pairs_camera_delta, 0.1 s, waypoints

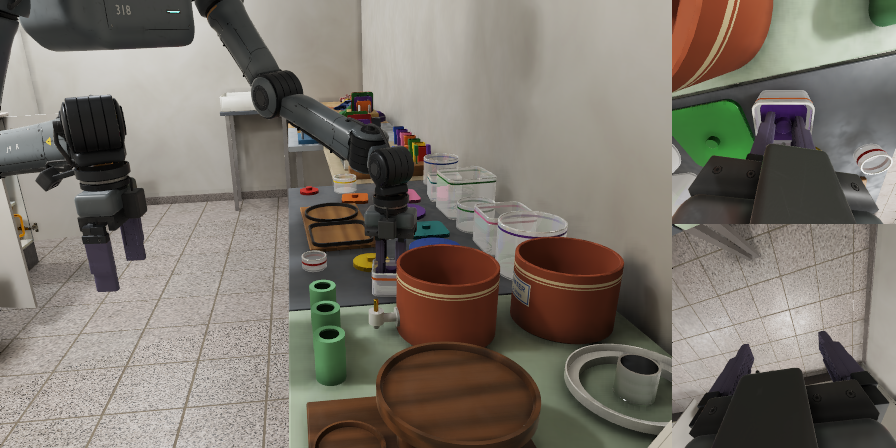R -312 62 752, 4 94 34, 0 34 -94, 94. L 111 87 1038, 4 94 34, -96 -7 29, 26. Base. Camera 488, -4 -94 -34

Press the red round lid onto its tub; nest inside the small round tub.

R: position x=+0 y=-1 z=+0 rotation rx=+0.0 ry=+0.1 rz=+0.0 | L: position x=+0 y=-6 z=-2 rotation rx=+0.0 ry=+0.0 rz=+0.0 | base forward=+0 left=+0 turn_left=+0.0
